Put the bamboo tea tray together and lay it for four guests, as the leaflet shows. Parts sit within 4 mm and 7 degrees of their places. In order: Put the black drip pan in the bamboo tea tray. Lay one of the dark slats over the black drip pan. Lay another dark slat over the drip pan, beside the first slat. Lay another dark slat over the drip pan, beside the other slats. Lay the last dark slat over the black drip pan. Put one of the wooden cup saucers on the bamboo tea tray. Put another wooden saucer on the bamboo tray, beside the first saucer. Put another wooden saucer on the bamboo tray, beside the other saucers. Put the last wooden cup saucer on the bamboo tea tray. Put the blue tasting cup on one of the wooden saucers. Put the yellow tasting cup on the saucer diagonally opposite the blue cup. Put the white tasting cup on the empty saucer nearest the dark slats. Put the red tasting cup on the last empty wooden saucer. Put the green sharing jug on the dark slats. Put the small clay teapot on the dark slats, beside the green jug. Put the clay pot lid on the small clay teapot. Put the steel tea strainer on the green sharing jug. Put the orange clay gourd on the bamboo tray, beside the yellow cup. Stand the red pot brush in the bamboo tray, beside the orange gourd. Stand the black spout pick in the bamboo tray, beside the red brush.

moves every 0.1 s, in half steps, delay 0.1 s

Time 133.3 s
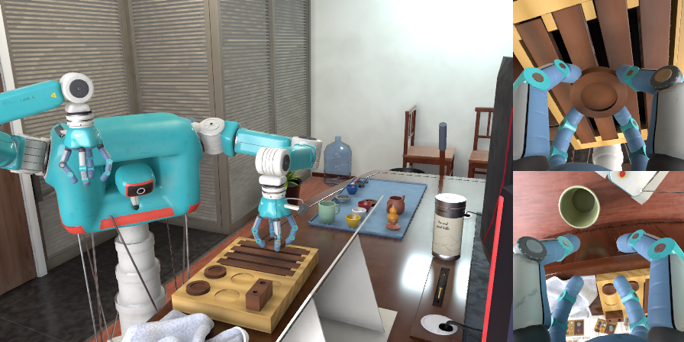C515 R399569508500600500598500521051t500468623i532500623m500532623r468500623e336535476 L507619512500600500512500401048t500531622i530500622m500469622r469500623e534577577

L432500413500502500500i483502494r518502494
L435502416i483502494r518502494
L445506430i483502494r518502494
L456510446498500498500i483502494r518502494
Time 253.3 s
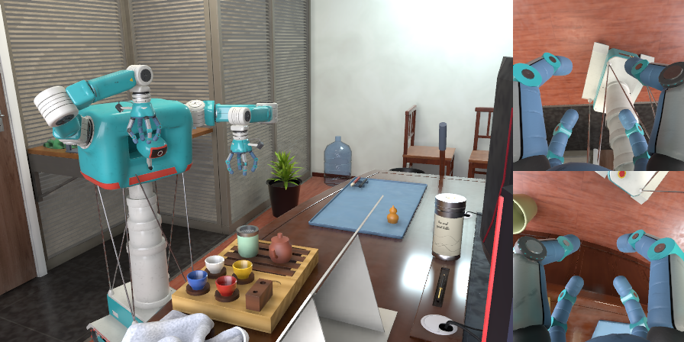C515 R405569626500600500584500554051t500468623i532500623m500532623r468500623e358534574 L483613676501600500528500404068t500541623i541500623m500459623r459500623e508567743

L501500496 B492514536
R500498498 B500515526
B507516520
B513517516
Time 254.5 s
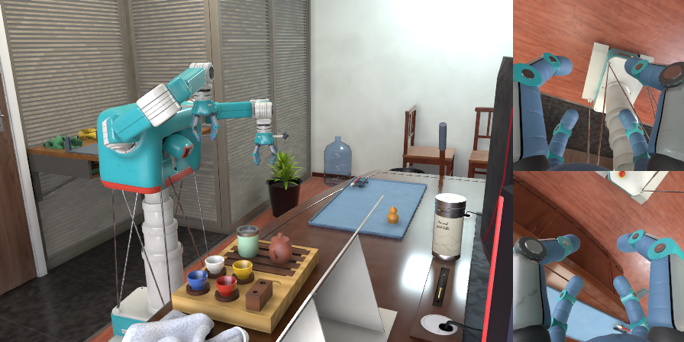C515 R459569630500600500553500585051t500468623i532500623m500532623r468500623e432534563 L508613708501600500566500425068t500541623i541500623m500459623r459500623e503567777

B546531556
B547532556
B547534553
B546536550
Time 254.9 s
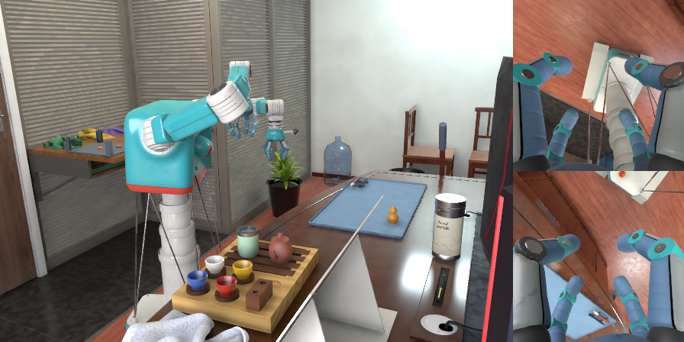C515 R494569641500600500529500596051t500468623i532500623m500532623r468500623e491534571 L521613730500600501583500445068t500541623i541500623m500459623r459500623e496567797

B545538545
B543539539
B539540533
B533542525
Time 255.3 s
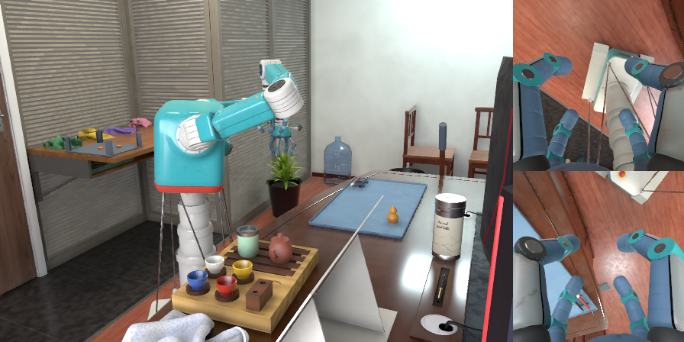C515 R518569654500600500511500599051t500468623i532500623m500532623r468500623e528534585 L527613747500600501592500462068t500541623i541500623m500459623r459500623e491567808

B527543515
B522544505
B515545496
L498496498 B508546487
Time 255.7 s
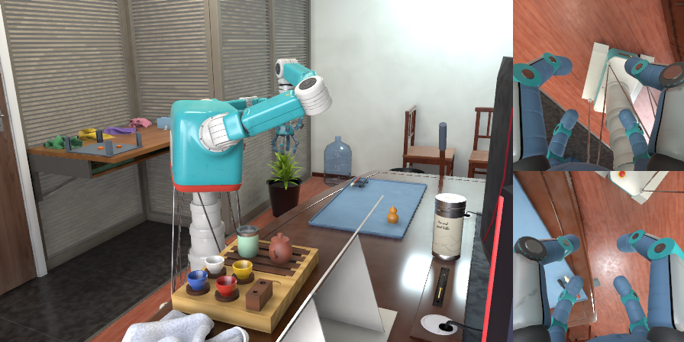C515 R530569663500600500502500600051t500468623i532500623m500532623r468500623e546534594 L530613755500600501595500470068t500541623i541500623m500459623r459500623e488567813

hold
hold
hold
hold
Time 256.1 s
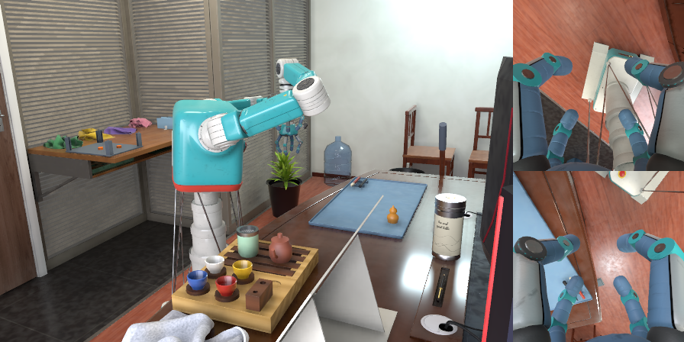C515 R529569659500600500506500600051t500468623i532500623m500532623r468500623e542534590 L534613752500600501594500466068t500541623i541500623m500459623r459500623e495567811

hold
hold
hold
hold
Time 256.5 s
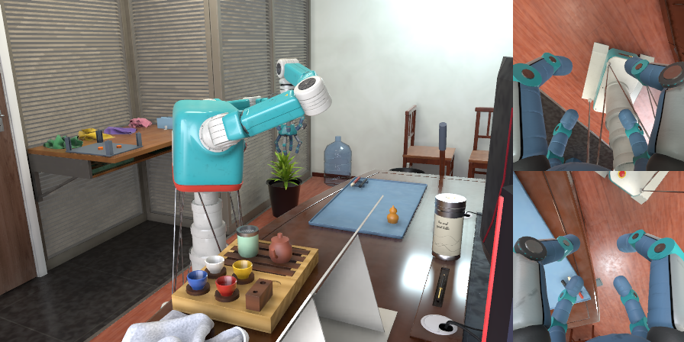C515 R529569660500600500505500600051t500468623i532500623m500532623r468500623e543534591 L533613753500600501594500467068t500541623i541500623m500459623r459500623e493567811

L498498500
B500500500
R506502493
R513508484
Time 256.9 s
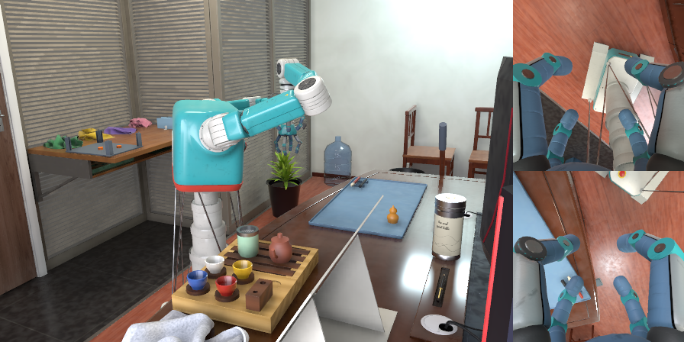C515 R529570660500600500505500600051t500468623i532500623m500532623r468500623e543535591 L532613753500600501595500468068t500541623i541500623m500459623r459500623e492567812

R533518468 L499496496
R552530453500502500500
R564536444
R570538439
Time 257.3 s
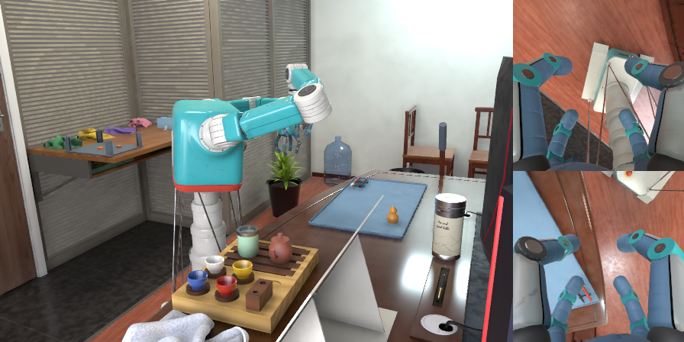C515 R540576651500600500506500600051t500468623i532500623m500532623r468500623e541541580 L533613753500600501594500467068t500541623i541500623m500459623r459500623e493567811

R572540437 L498496500
R571542439
R573542439
R573542439500502498500
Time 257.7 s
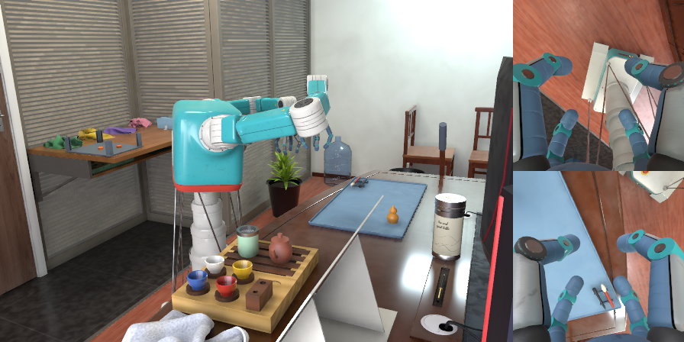C515 R556586637499600500506500600051t500468623i532500623m500532623r468500623e536549569 L533613753500600501594500467068t500541623i541500623m500459623r459500623e493567811

R573542439 L498498502
R574540437e484514476
R574540437
R573540439
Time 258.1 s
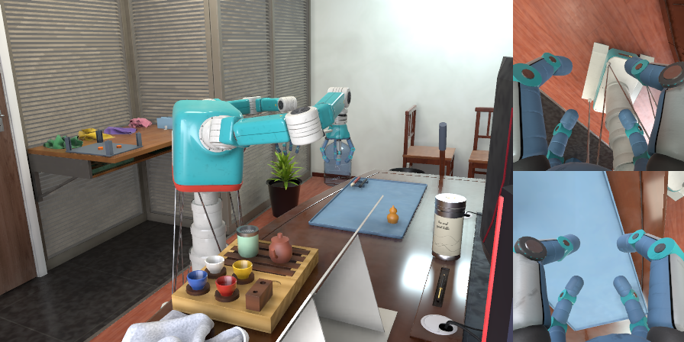C515 R573595623500600500507500600051t500468623i532500623m500532623r468500623e533553563 L533613753500600501594500467068t500541623i541500623m500459623r459500623e493567811

R573542439500502500500 L498496500
R574542437
R572540437498502498500
R571540439
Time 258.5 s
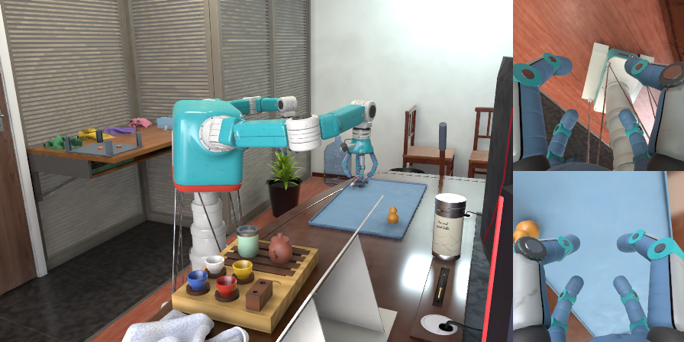C515 R589605609499600500508500600051t500468623i532500623m500532623r468500623e534558563 L533613753500600501594500467068t500541623i541500623m500459623r459500623e493567811

R574540437
R573542439
R562542447
R545540460
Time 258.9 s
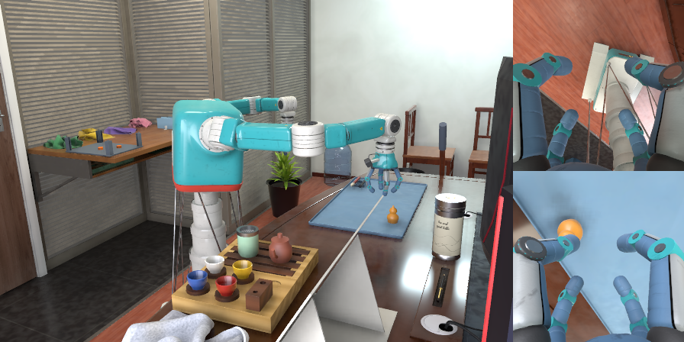C515 R605615596499600500509500600051t500468623i532500623m500532623r468500623e538564568 L533613753500600501594500467068t500541623i541500623m500459623r459500623e493567811

R525532476
R510522492
R500510498
R498502500
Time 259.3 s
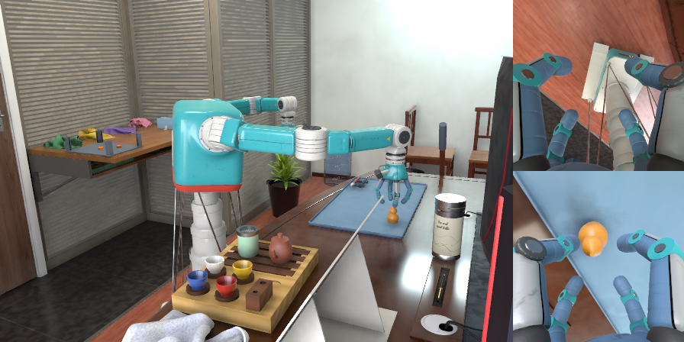C515 R608621593499600500509500600051t500468623i532500623m500532623r468500623e539567571 L533613753500600501594500467068t500541623i541500623m500459623r459500623e493567811

hold
hold
hold
hold
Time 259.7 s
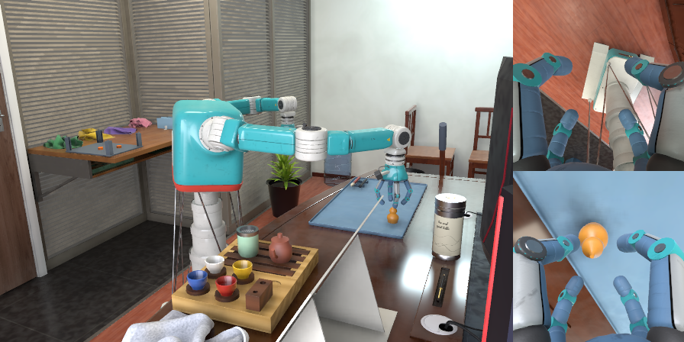C515 R608621593500600500509500600051t500468623i532500623m500532623r468500623e539567571 L533613753500600501594500467068t500541623i541500623m500459623r459500623e493567811

R498494500
hold
hold
hold
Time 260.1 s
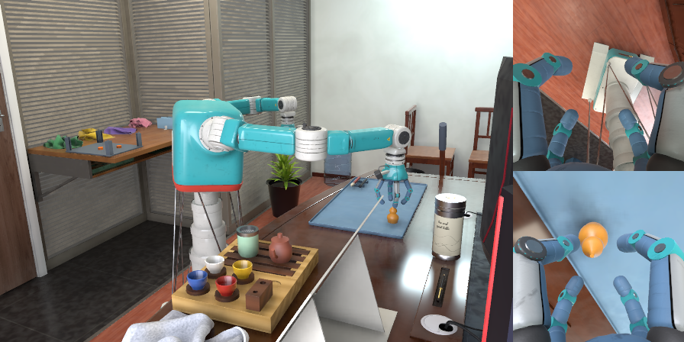C515 R608621593500600500509500600051t500468623i532500623m500532623r468500623e539567571 L533613753500600501594500467068t500541623i541500623m500459623r459500623e493567811

R499500494500502498500
R498506487502504498500
R496524487
R497540493
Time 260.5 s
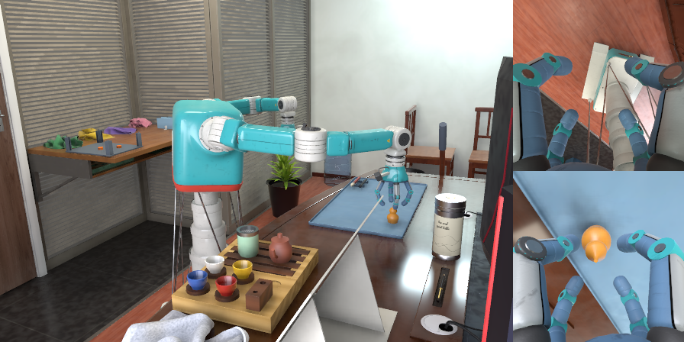C515 R608623591500600501511499599051t500468623i532500623m500532623r468500623e538568569 L533613753500600501594500467068t500541623i541500623m500459623r459500623e493567811

R498544500e500514502
R500536500
R498524500
R498516500
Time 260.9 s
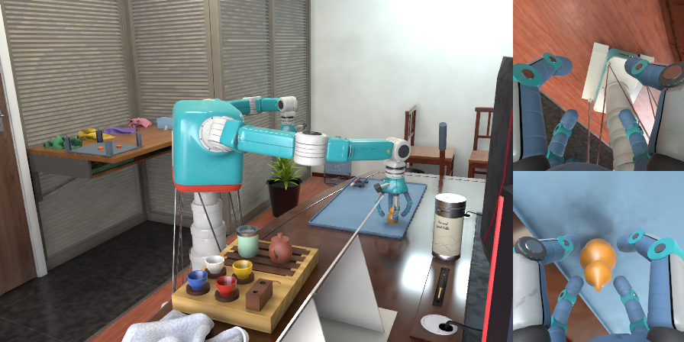C515 R608631591500600501510499599051t500468623i532500623m500532623r468500623e539570570 L533613753500600501594500467068t500541623i541500623m500459623r459500623e493567811

R498508500
hold
hold
Rt500504500i496500500m500496500r504500500
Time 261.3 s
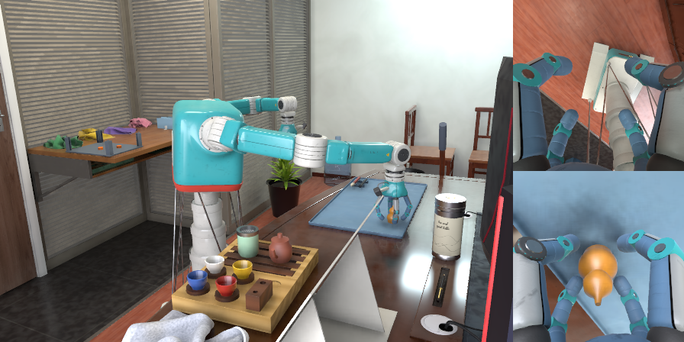C515 R608633591500600501510499599051t500468623i532500623m500532623r468500623e539572570 L533613753500600501594500467068t500541623i541500623m500459623r459500623e493567811

Rt500512500i489500500m500489500r511500500
Ri488500500m500488500r512500500
Rt500504500i496500500m500496500r504500500
Rt500503498i494500497m500494497r506500497
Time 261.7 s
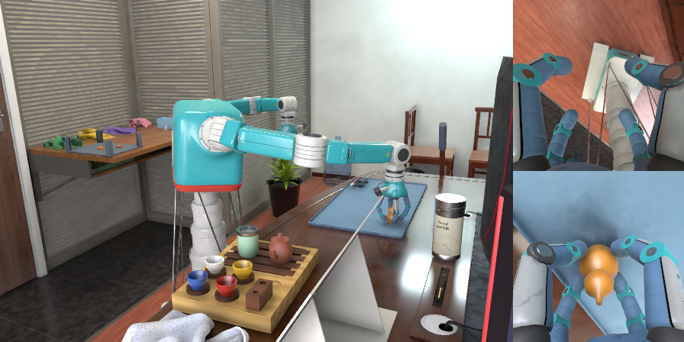C515 R608633591500600501510499599035t500476624i524500624m500525624r475500624e539572570 L533613753500600501594500467068t500541623i541500623m500459623r459500623e493567811

Rt500508496i489500494m500487494r512500494
Rt500511494i484500492m500483492r517500492
Rt500511495i485500494r516500493
hold
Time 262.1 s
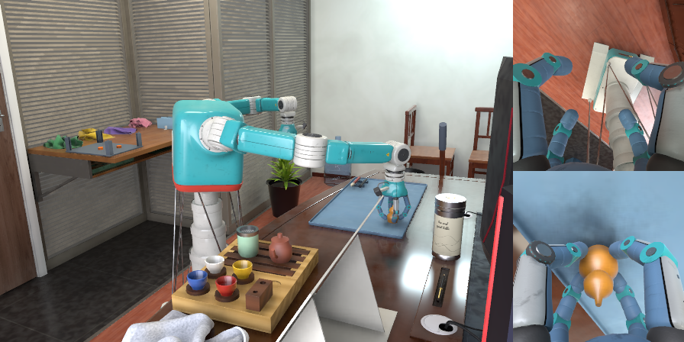C515 R608633591500600501510499599032t500478622i523500622m500523622r477500622e539572570 L533613753500600501594500467068t500541623i541500623m500459623r459500623e493567811

Rt500510496
hold
R498494500
R498484500
R495472495500502500500
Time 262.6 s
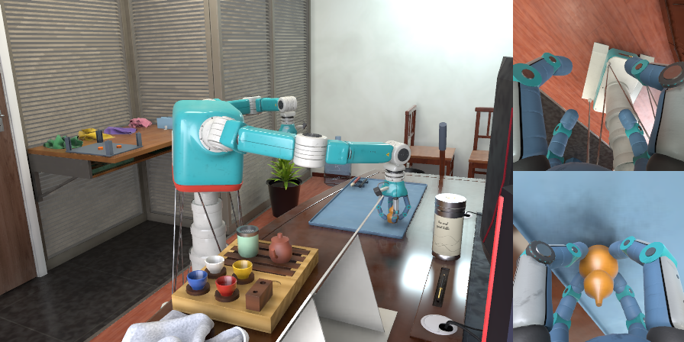C515 R608632591500600501510499599032t500478622i523500622m500523622r477500622e538571570 L533613753500600501594500467068t500541623i541500623m500459623r459500623e493567811

R473472472500508500500
R449476447498516500500
R435478430500520500500
R428478424500522500500
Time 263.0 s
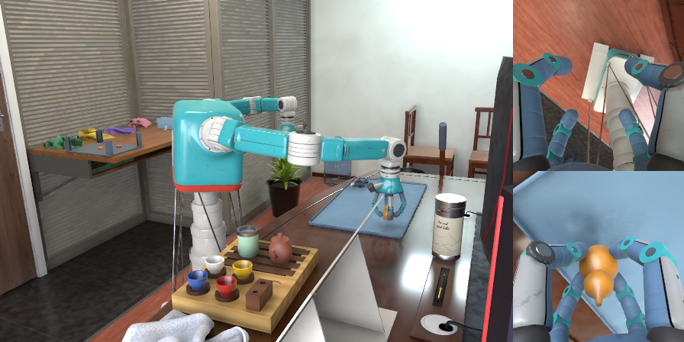C515 R599627581501600500520500598032t500478622i523500622m500523622r477500622e530567559 L533613753500600501594500467068t500541623i541500623m500459623r459500623e493567811

R426478422500522502500
R428478422500522502500
R426478422500524500500
R426480422500524500500
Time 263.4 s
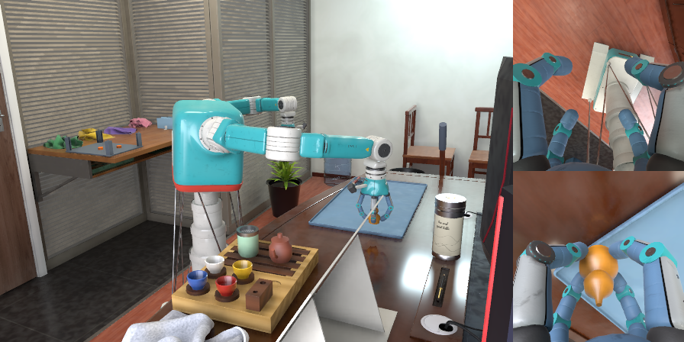C515 R583623564501600500537500593032t500478622i523500622m500523622r477500622e513559546 L533613753500600501594500467068t500541623i541500623m500459623r459500623e493567811

R426478422502522500500
R428478422502522500500
R428478422500522500500
R428480422500522502500
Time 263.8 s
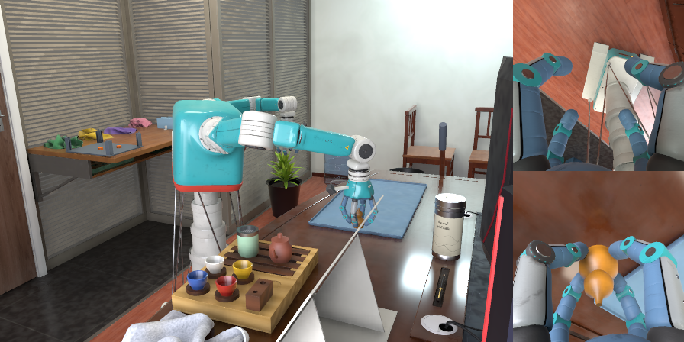C515 R567619547501600500553499585032t500478622i523500622m500523622r477500622e497547540 L533613753500600501594500467068t500541623i541500623m500459623r459500623e493567811

R428480422500522502500
R428480422500522500500
R426478422500524500500
R426478422500524502500e454464507
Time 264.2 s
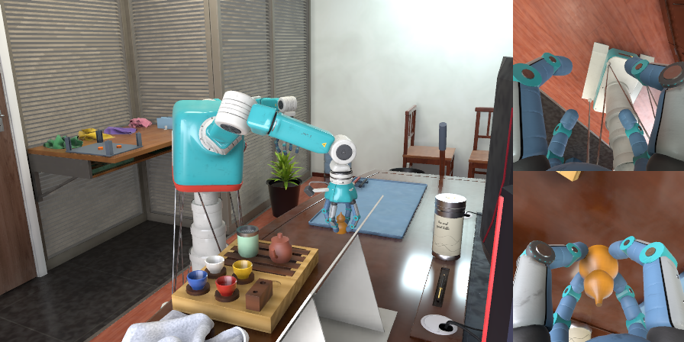C515 R552615530501600500566499575032t500478622i523500622m500523622r477500622e484536541 L533613753500600501594500467068t500541623i541500623m500459623r459500623e493567811

R428480420500522502500
R428480420500522500500
R426480422498522500500
R428480422498522500500
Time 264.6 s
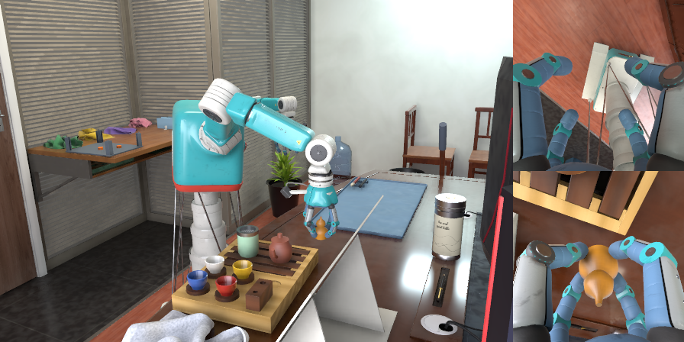C515 R536611512500600500578500562032t500478622i523500622m500523622r477500622e476530543 L533613753500600501594500467068t500541623i541500623m500459623r459500623e493567811

R428482422500522500500
R428486422500522500500
R426490422500524500500
R426494422500524502500
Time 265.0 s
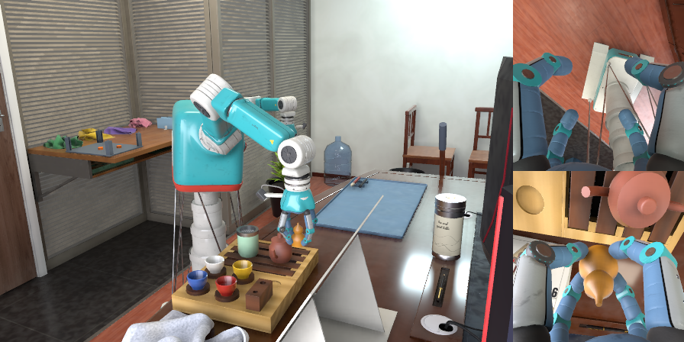C515 R520609495501600500588499548032t500478622i523500622m500523622r477500622e472528543 L533613753500600501594500467068t500541623i541500623m500459623r459500623e493567811

R433508427500520502500
R442522435498518500500
R462542458498512500500
R481554482
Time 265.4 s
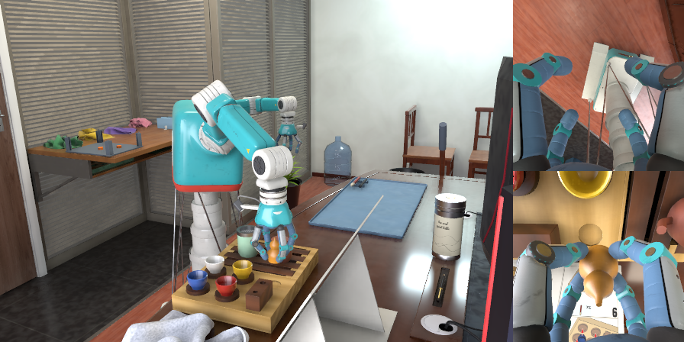C515 R507614482501600500593500536032t500478622i523500622m500523622r477500622e474533541 L533613753500600501594500467068t500541623i541500623m500459623r459500623e493567811

R495546497
R500526500500502500500
R500510500
hold
